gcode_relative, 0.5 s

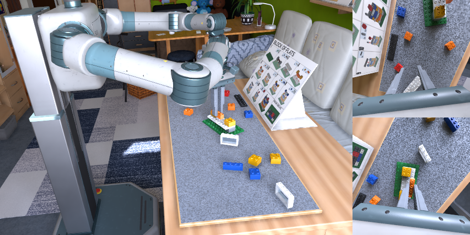R 570 -156 88, 0 0 -100, -92 -40 0, 14. L 621 125 124, 0 0 -100, -92 -40 0, 43. Base. Camera 359 -1202 630, 4 88 -47, 100 -8 -6

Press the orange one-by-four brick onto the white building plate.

T1 G91 G1 X1.3 Y0.4 Z-15.5 A0.0 B0.0 C0.0 S0.0
